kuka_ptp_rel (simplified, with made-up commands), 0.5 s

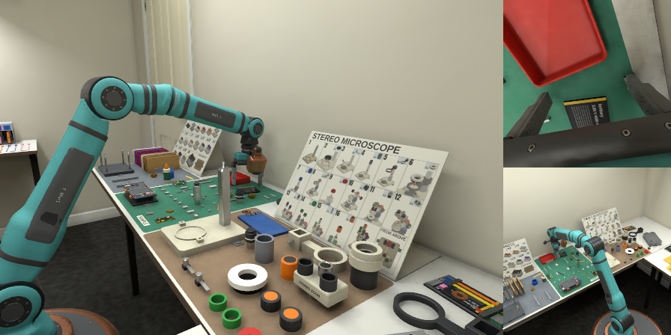R joints 37 26 82 1 76 108, 725 -485 803, -4 6 -100, 58 -81 -8, 105. Base. Camera -507 -795 1182, 94 22 -24, 23 -97 0

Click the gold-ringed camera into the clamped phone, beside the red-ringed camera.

PTP_REL {A1 -0.24, A2 -0.39, A3 1.16, A4 0.02, A5 -0.70, A6 0.22}
GRIP(105.3)
